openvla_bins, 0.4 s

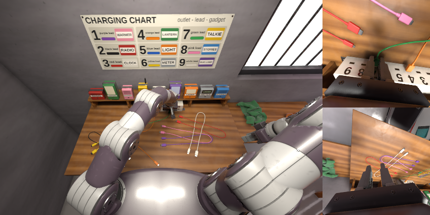R 417 145 641, -21 40 89, -87 34 -35, 26. L 57 26 946, 1 39 92, -100 -1 1, 16. Base. Head 0 52. Camera 1623, 0 -61 -79

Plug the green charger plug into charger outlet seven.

128 128 128 128 128 128 70 128 123 131 131 125 126 0 128 128 128 128 128
